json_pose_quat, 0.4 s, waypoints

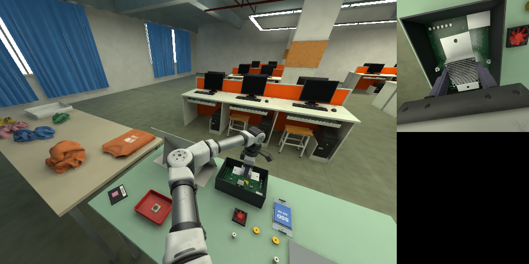R 800 -158 131, -1 -1 -100, -96 27 0, 55. Base. Camera 259 15 672, 85 14 -51, 16 -99 0
{"arm": {"position": [0.800, -0.158, 0.131], "rotation": [0.005, 0.606, -0.796, 0.001], "gripper": 0.055}, "base": [0.000, 0.000, 0.000]}

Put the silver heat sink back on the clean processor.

{"arm": {"position": [0.807, -0.148, 0.103], "rotation": [0.002, 0.579, -0.815, 0.001], "gripper": 0.045}}
